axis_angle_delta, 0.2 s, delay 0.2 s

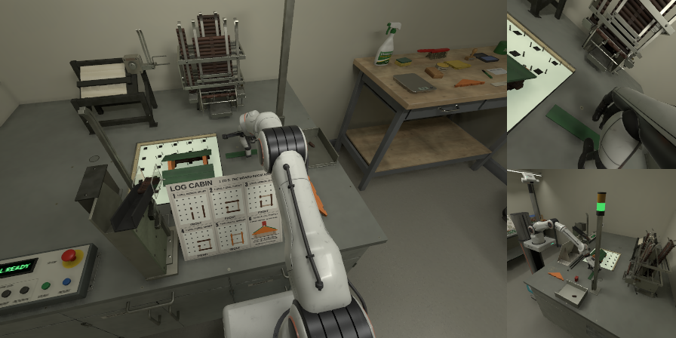R 896 -7 829, -1 -7 -100, 100 -1 -1, 25, tips 23 34 154, 24 99 157, 9 62 106, -14 57 94, -30 55 85. Base. Head -12 47. Camera 21 140 1641, 67 -14 -73, -21 -98 0

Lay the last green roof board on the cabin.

position: -0.1 0.0 -1.3; rotation: -0.04 0.02 1.00 1.0; gripper: 2.6; thumb: 0.0 0.0 0.0; middle: 0.0 0.0 0.0; ring: 0.0 0.0 0.0; little: 0.0 0.0 0.0
base: 0.0 0.0 0.0
head: 0.1 -0.1
